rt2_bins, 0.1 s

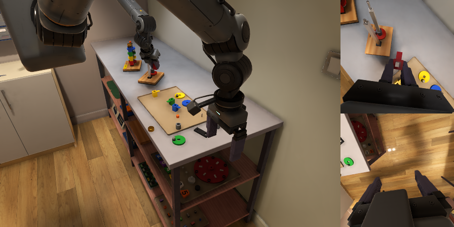R 346 -524 259, 0 0 -100, 0 -100 0, 94. L 475 279 157, 39 34 -85, 66 -75 0, 23. Base. Camera 26 -896 686, 34 75 -57, 90 -43 -3

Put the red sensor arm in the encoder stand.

0 128 128 128 128 128 128 0 129 144 135 129 128 130 254 128 128 128
